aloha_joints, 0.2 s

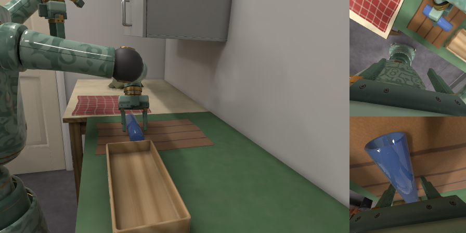R joints 95 24 -100 90 130 -132 44, 491 -187 26, -16 -43 -89, 95 -32 -1, 66. L joints 144 5 -85 108 164 -102 135, 282 -46 316, 0 0 -100, 0 -100 0, 110. Torso joints 243. Base. Camera 126 -930 357, 56 76 -32, 82 -58 6
[2.516, 0.088, -1.489, 1.893, 2.863, -1.775, 2.349, 1.00, 1.654, 0.422, -1.747, 1.570, 2.267, -2.299, 0.764, 0.60, 0.243, 0.000, 0.000, 0.000]

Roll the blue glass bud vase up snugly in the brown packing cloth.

[2.516, 0.088, -1.489, 1.893, 2.863, -1.775, 2.349, 1.00, 1.654, 0.422, -1.748, 1.570, 2.269, -2.299, 0.764, 0.60, 0.243, 0.000, 0.000, 0.000]
